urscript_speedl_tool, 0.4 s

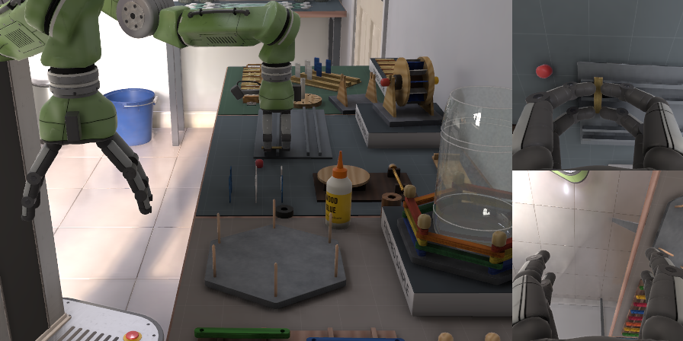R -223 374 792, 0 100 0, 99 0 11, 126, tips 18 -74 147, 18 74 147, -18 74 147, -18 -74 147. L 37 491 1287, 0 100 0, 1 0 100, 5, tips 19 11 131, 18 -10 132, -18 -10 132, -18 11 131. Base. Camera 503, 0 39 92, 100 1 0

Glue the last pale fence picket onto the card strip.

speedl(in_tool([0.000, 0.000, 0.000, 0.00, 0.00, 0.00]), a=5) # right
rq_move(0) # right
set_thumb([0.000, 0.000, 0.000]) # right
set_index([0.000, 0.000, 0.000]) # right
set_middle([0.000, 0.000, 0.000]) # right
set_ring([0.000, 0.000, 0.000]) # right
speedl(in_tool([0.001, 0.021, -0.038, 0.00, 0.00, 0.00]), a=5) # left
rq_move(255) # left
set_thumb([0.000, -0.005, -0.001]) # left
set_index([0.000, 0.008, -0.004]) # left
set_middle([0.000, 0.008, -0.004]) # left
set_ring([0.000, -0.008, -0.004]) # left
set_base([0.000, 0.000, 0.000])
